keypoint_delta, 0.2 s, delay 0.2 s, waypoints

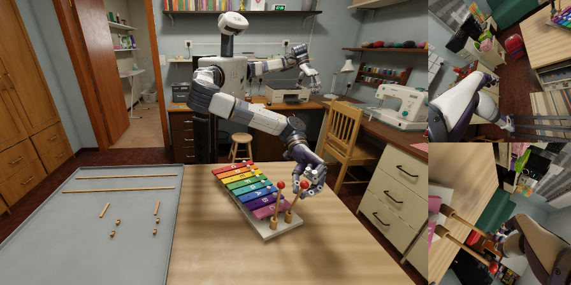R 235 359 408, -58 35 -73, 81 17 -56, 3, tips 15 37 124, 24 55 126, 6 55 126, -10 41 58, -22 41 52. L 513 224 1103, 0 100 0, -42 0 91, 96, tips 15 12 123, 21 -106 124, 4 -106 125, -13 -107 122, -28 -104 102. Base. Camera 533, 0 45 89, 100 1 0

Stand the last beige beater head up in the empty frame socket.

R499505495504501498496500503t501508498i499497499m500497499r500500500l501499501 B500500500
